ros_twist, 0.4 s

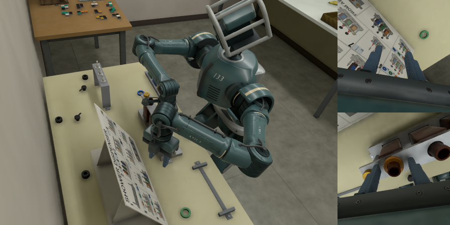R 357 85 142, 0 -1 -100, -17 -99 1, 57. L 471 292 230, 0 0 -100, -53 85 0, 47. Base. Camera 724 798 995, -34 -64 -69, -92 39 9

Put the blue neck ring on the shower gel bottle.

right_twist: {linear: {x: -0.002, y: -0.036, z: 0.108}, angular: {x: 0.00, y: 0.00, z: 0.02}}
right_gripper: {position: 0.057}
left_twist: {linear: {x: 0.000, y: 0.000, z: 0.000}, angular: {x: 0.00, y: 0.00, z: 0.00}}
left_gripper: {position: 0.047}
cmd_vel: {linear: {x: 0.000, y: 0.000}, angular: {z: 0.000}}
